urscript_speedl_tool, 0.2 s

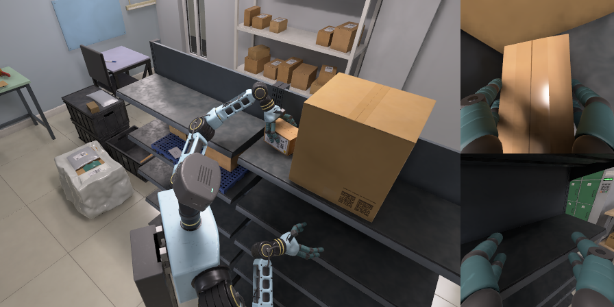R 330 1003 641, 91 22 36, 36 4 -93, 104, tips 18 -60 131, 19 60 132, -19 60 132, -19 -60 131. L 247 767 1039, 53 82 -21, -72 31 -62, 96, tips 19 54 132, 19 -59 131, -19 -62 130, -19 59 131. Base. Camera 1161, 1 65 76, 100 -1 0

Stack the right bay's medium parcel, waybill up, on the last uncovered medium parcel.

speedl(in_tool([0.000, -0.002, 0.001, 0.00, 0.00, 0.00]), a=5) # right
rq_move(17) # right
set_thumb([0.000, 0.000, 0.000]) # right
set_index([0.000, 0.000, 0.000]) # right
set_middle([0.000, 0.000, 0.000]) # right
set_ring([0.000, 0.000, 0.000]) # right
speedl(in_tool([0.041, -0.019, -0.050, 0.01, -0.01, -0.02]), a=5) # left
rq_move(71) # left
set_thumb([0.000, -0.028, 0.002]) # left
set_index([0.000, 0.039, -0.005]) # left
set_middle([0.000, 0.043, -0.007]) # left
set_ring([0.000, -0.046, -0.005]) # left
set_base([0.000, 0.000, 0.00])
